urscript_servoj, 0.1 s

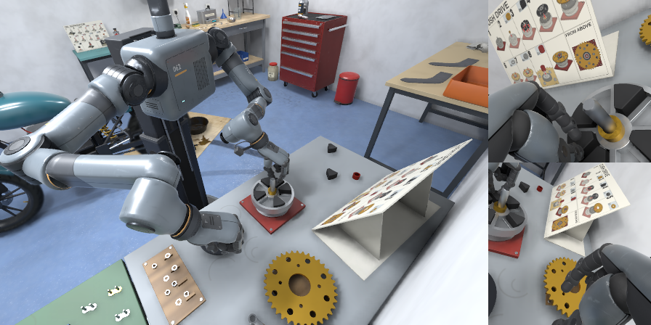R joints -8 78 10 110 96 -62 -28, 500 -420 190, 0 0 -100, 77 64 1, 20, tips 17 21 124, 26 72 125, 6 44 75, -13 40 66. L joints 40 13 -68 102 3 -100 87, 492 -85 100, 3 0 -100, -98 -18 -3, 0, tips 17 -36 124, 24 -57 125, 6 -44 75, -13 -40 67. Torso joints 733. Base. Camera 688 -622 668, -39 65 -66, 88 47 -6
servoj([-0.1388, 1.3619, 0.1762, 1.9274, 1.6783, -1.0896, -0.4816]) # right
rq_move(201) # right
set_thumb([0.017, 0.021, 0.124]) # right
set_index([0.026, 0.072, 0.125]) # right
set_middle([0.006, 0.044, 0.075]) # right
set_ring([-0.013, 0.040, 0.066]) # right
servoj([0.7054, 0.2284, -1.1789, 1.7853, 0.0542, -1.7429, 1.5263]) # left
rq_move(255) # left
set_thumb([0.017, -0.036, 0.124]) # left
set_index([0.024, -0.057, 0.125]) # left
set_middle([0.006, -0.044, 0.075]) # left
set_ring([-0.013, -0.040, 0.067]) # left
set_torso([0.733])
set_base([0.000, 0.000, 0.0000])

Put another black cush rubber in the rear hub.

servoj([-0.1398, 1.3622, 0.1777, 1.9282, 1.6785, -1.0899, -0.4812]) # right
set_index([0.025, 0.072, 0.125]) # right
set_middle([0.006, 0.044, 0.074]) # right
servoj([0.7127, 0.2238, -1.1650, 1.7980, 0.0609, -1.7652, 1.5153]) # left
rq_move(205) # left
set_thumb([0.017, -0.021, 0.124]) # left
set_index([0.026, -0.075, 0.125]) # left
set_middle([0.006, -0.044, 0.076]) # left
set_base([0.000, 0.000, 0.0001])
